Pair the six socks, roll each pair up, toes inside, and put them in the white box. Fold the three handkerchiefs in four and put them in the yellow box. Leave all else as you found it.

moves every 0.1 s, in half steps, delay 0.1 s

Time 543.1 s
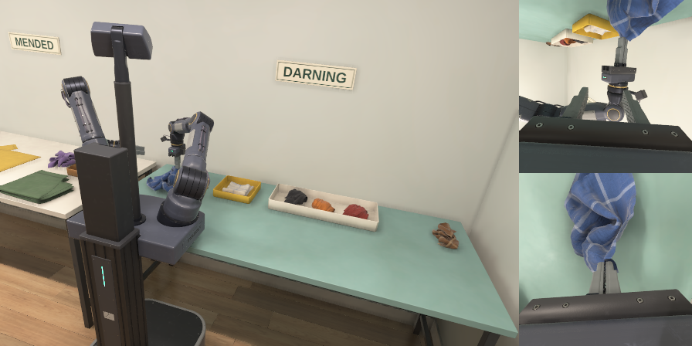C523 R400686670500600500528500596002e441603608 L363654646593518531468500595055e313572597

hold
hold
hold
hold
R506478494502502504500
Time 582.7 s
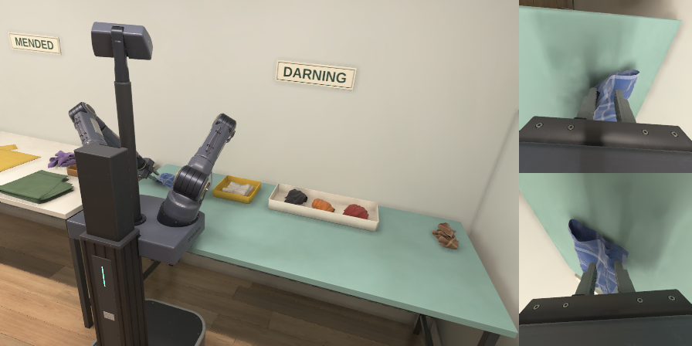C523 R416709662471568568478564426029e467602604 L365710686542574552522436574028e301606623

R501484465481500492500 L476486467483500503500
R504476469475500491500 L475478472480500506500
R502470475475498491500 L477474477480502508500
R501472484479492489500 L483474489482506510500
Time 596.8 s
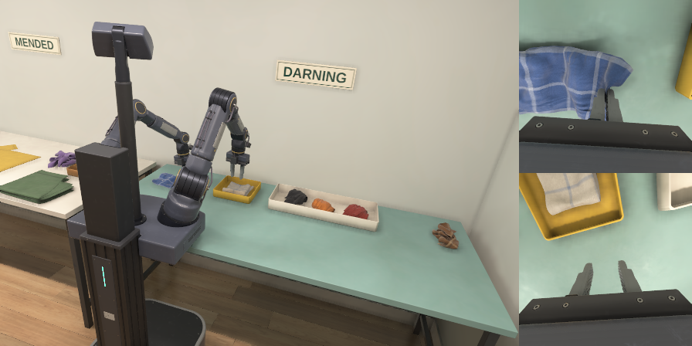C523 R484675628500600500589500455041e468568568 L410702678514599493589484458002e357600635

L473480509494498487500
L473482509493498486500
L473486509493500486500
L472484510493500486500
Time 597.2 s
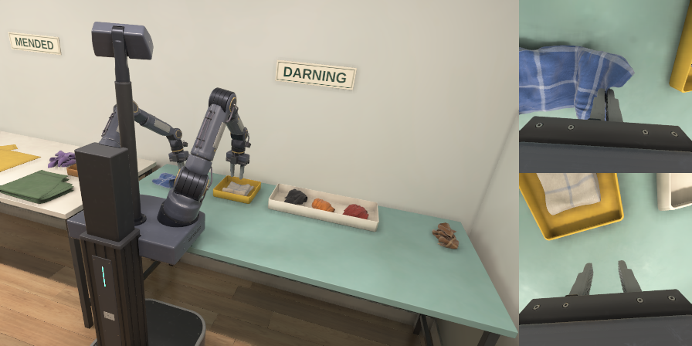C523 R484675628500600500589500455041e468568568 L405698680524596489588474460002e348600636

L473486509493500486500
L473488509494500484500
L471490507494500484500
L470492509494500484500
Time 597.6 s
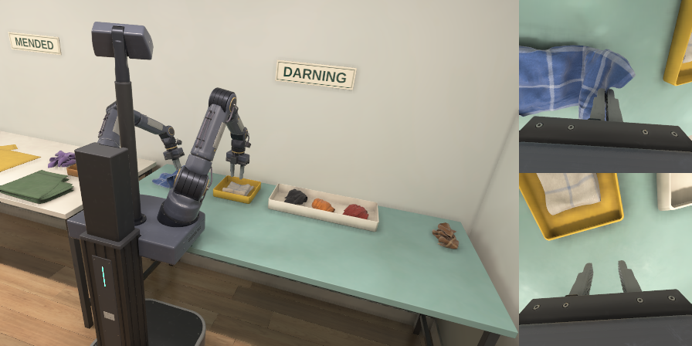C523 R484675628500600500589500455041e468568568 L399696682534593485584462461002e339602637

L472496510493500486500
L472498510493500486500
L472500510494500484500
L470502509492500483500
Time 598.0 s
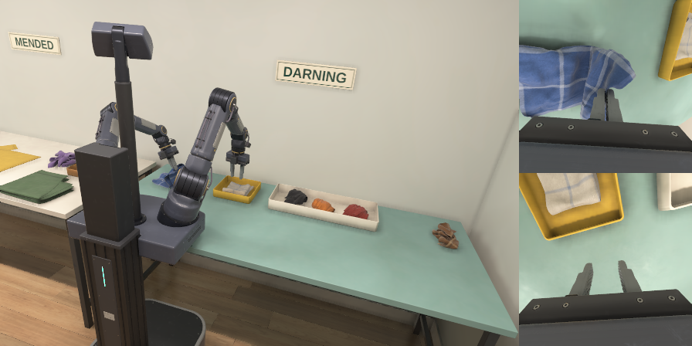C523 R484675628500600500589500455041e468568568 L393695685544588480580452463002e331607637

L470504509492500483500
L473504509493500486500
L485502505
L494500501499500497500
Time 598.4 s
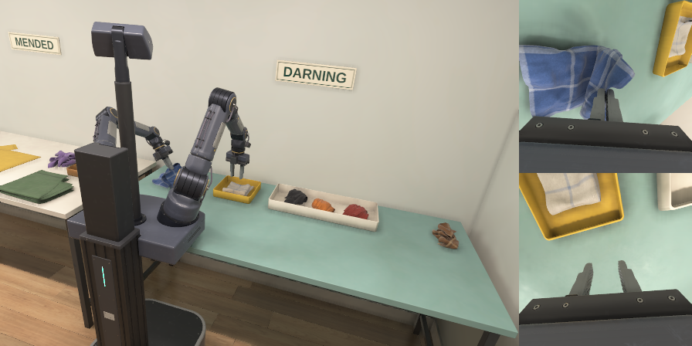C523 R484675628500600500589500455041e468568568 L387696687553581475574441466002e325613638

hold
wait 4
L502500497
hold
hold
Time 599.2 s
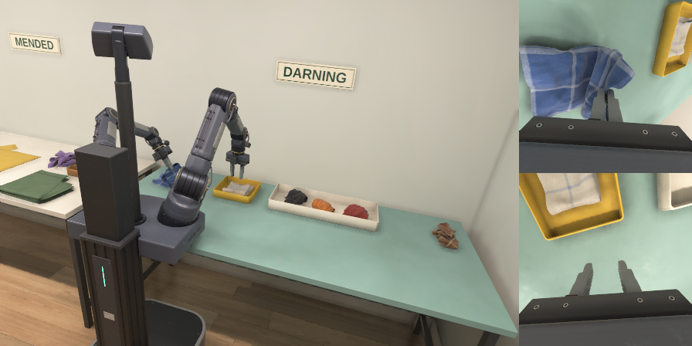C523 R484675628500600500589500455041e468568568 L387697687554581476573441466002e324614638

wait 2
L490500501498500496500
L482504505495500492500
L476508508495500490500
L477510506495500490500
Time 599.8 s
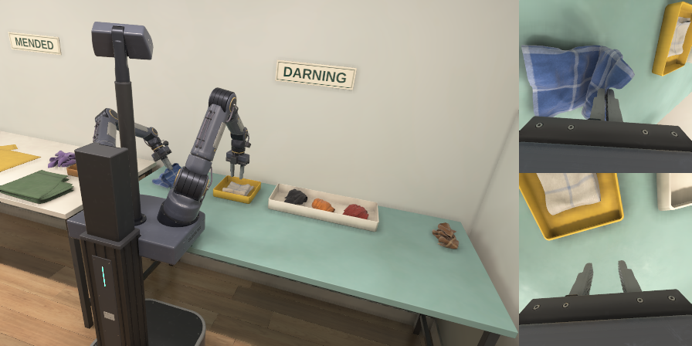C523 R484675628500600500589500455041e468568568 L386697688555579474572439467002e323616639

L478510505495500490500
L480510506495500490500
L481510507496498488500
L481512507495500490500
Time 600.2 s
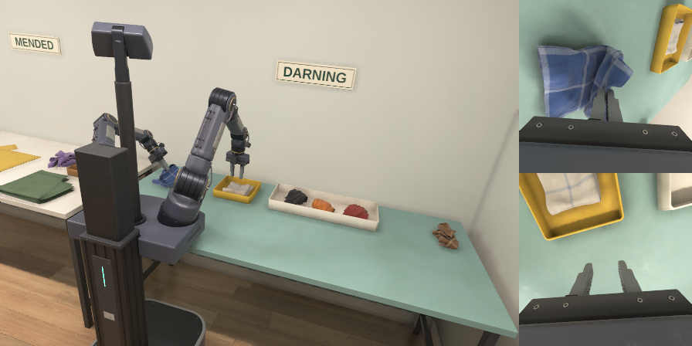C523 R484675628500600500589500455041e468568568 L381699690561574472567432469002e320622640

L480514506495500490500
L482514505497500491500
L483514503497500491500
L483516503497500491500
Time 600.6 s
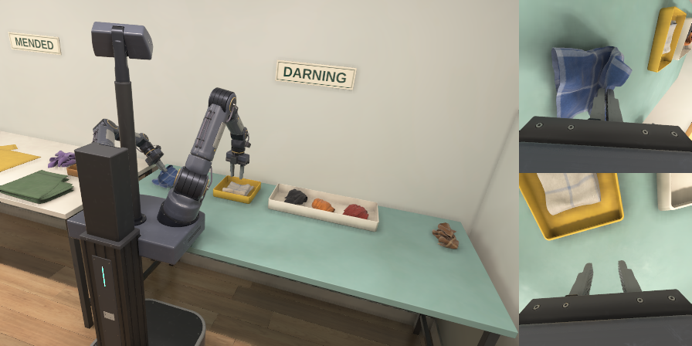C523 R484675628500600500589500455041e468568568 L377703691567568469562427472002e319629640

L485518505494500491500
L485518505494500491500
L485518505495500492500
L484520502497500493500
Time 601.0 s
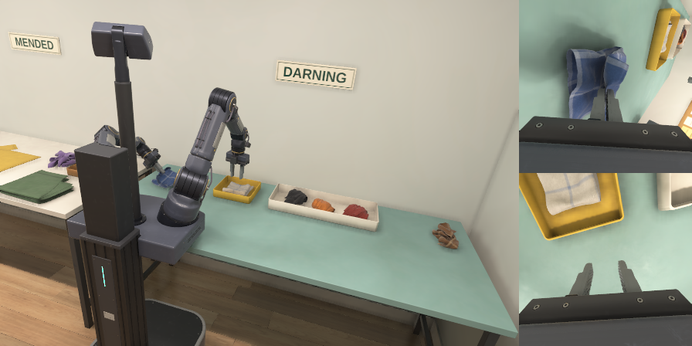C523 R484675628500600500589500455041e468568568 L373706693571562467557421475002e319638641

L486520503499500494500
L489518502499500494500
L494512501
hold
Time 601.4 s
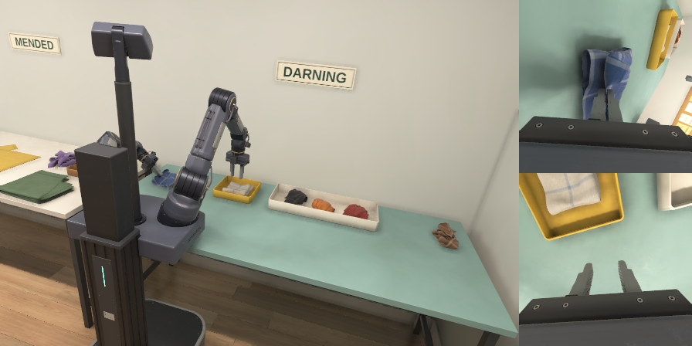C523 R484675628500600500589500455041e468568568 L370711694574558466553419476002e321646642

hold
hold
L506490494500500500540
L510482492500500500540
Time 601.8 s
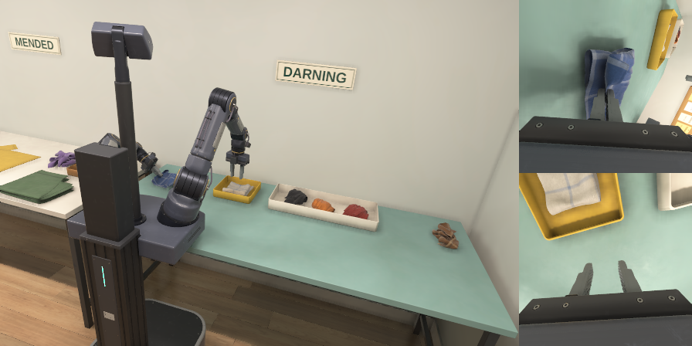C523 R484675628500600500589500455041e468568568 L370712694574558466552418476002e322647642

L513478492500500500540
L513478492500500500540
L513478492500500500540
L513480492500500500540
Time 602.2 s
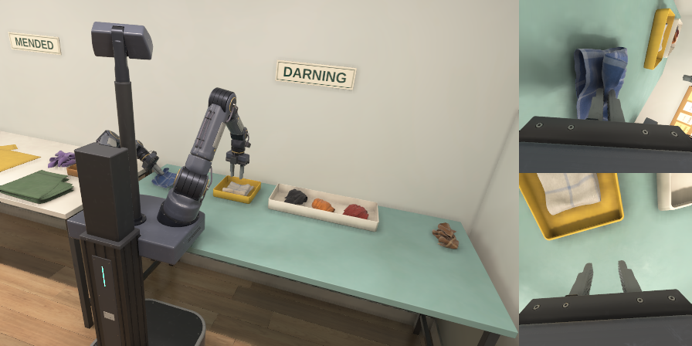C523 R484675628500600500589500455041e468568568 L372708693574558466553418476014e320643642

L509486494501500498532
hold
L499498497
hold
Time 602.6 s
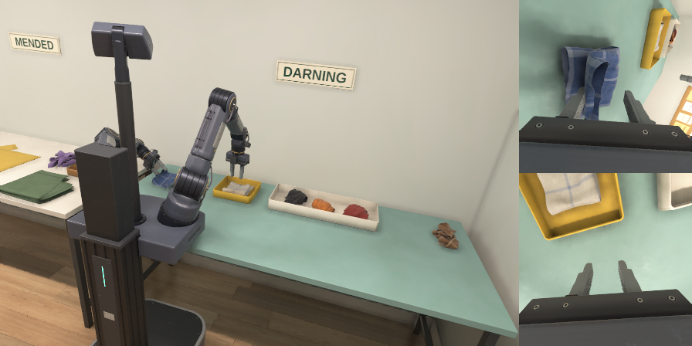C523 R484675628500600500589500455041e468568568 L374706692574557466552418476060e319640641

hold
hold
L502502497505500510500
L502504497510498521500
L502504497511498527500
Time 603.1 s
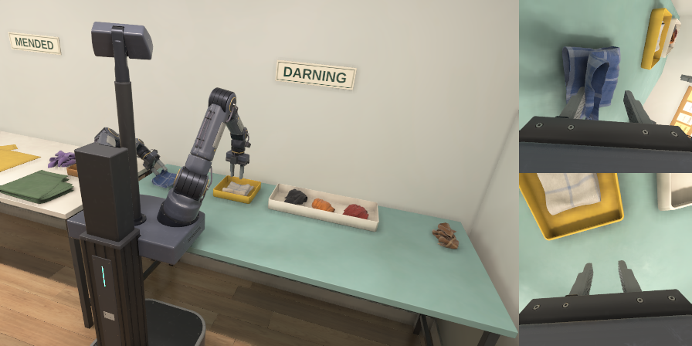C523 R484675628500600500589500455041e468568568 L374706692573559466554420475060e319638641

L502506497511500527500
L502506497512500525500
L501506498512500525500
L499508497511500527500e513468499
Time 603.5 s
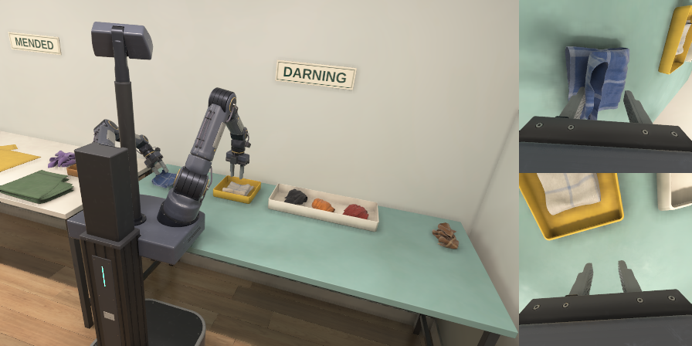C523 R484675628500600500589500455041e468568568 L375707692561574472568433469060e320628641

L501506498511500527500e517468499
L501506498512500525500
L501508498512500525500
L499510497511500527500
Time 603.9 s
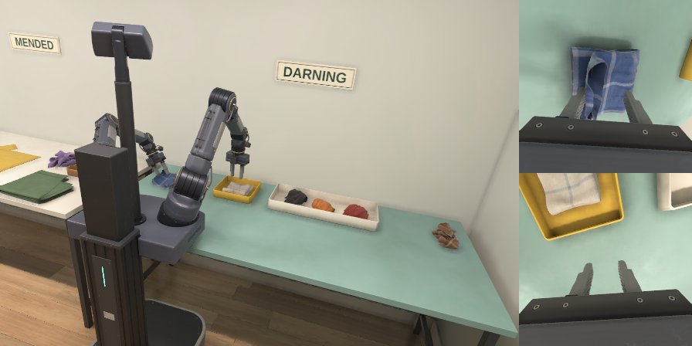C523 R484675628500600500589500455041e468568568 L375709692546586479579449465060e323620640

L499508497511500527500
L498508499512500525500
L498508499512500525500
L494508501512500525500
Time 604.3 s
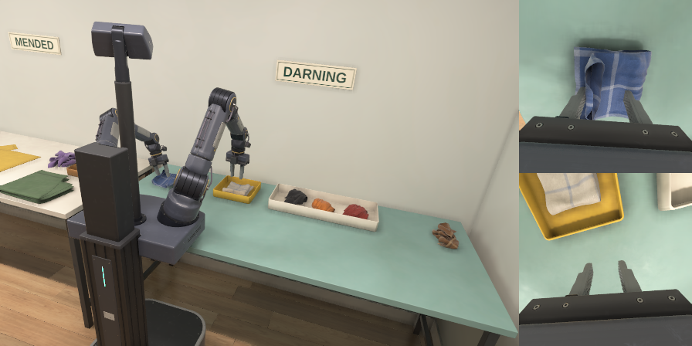C523 R484675628500600500589500455041e468568568 L375712692529595487586468461060e329613640

L489508502511500527500
L478508507511500527500
L469506511511500524500
L462504514508500517500
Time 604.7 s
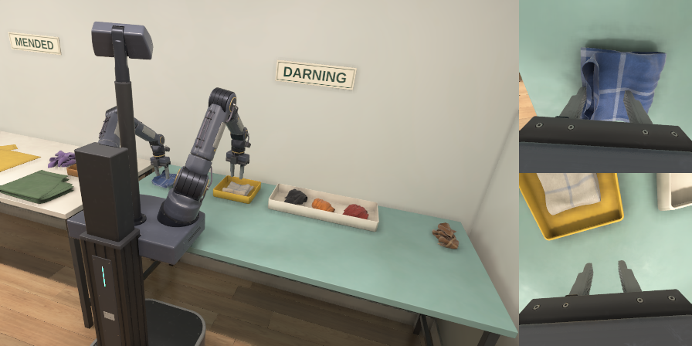C523 R484675628500600500589500455041e468568568 L372714693511599495590488459060e337609639

L461502515505500510500
L460502517503500507500
L461500515501500506500
L461500515502500504500
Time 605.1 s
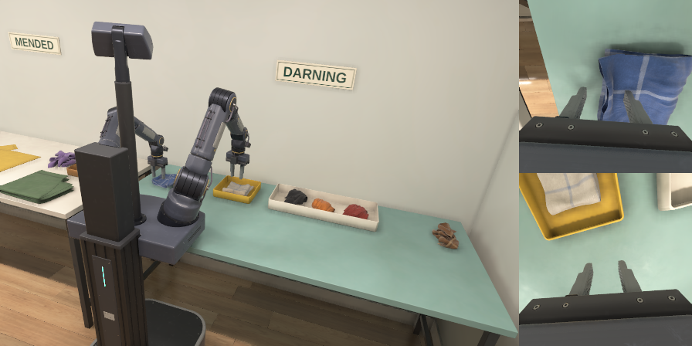C523 R484675628500600500589500455041e468568568 L364715696502600499591498459060e338609639

L461498515
L461494515502500501500
L465490513
L480492508
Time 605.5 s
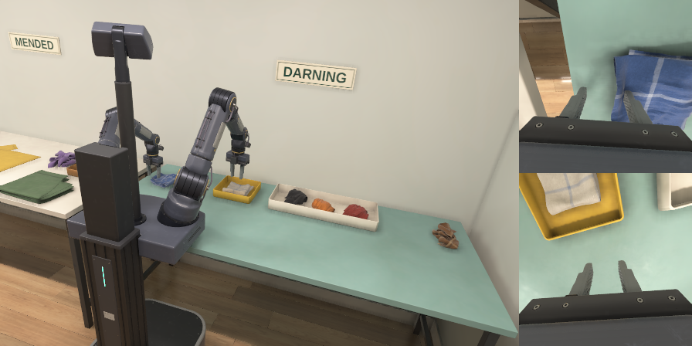C523 R484675628500600500589500455041e468568568 L356715700500600500591500459060e335610639

hold
hold
L499498497
L499494497500500500477
L501470496
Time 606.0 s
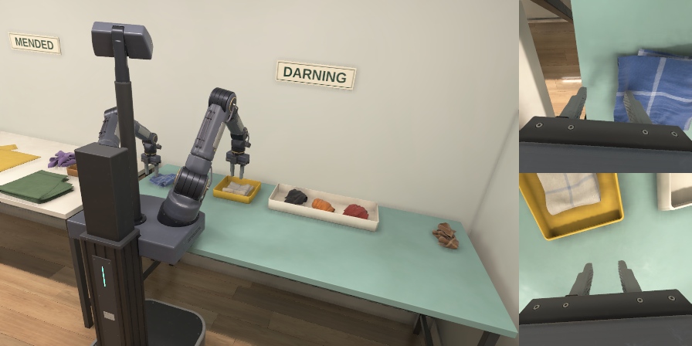C523 R484675628500600500589500455041e468568568 L354714701500600500591500459060e334610639

L503442495
L513428492
L523434486500502500500
L541452481
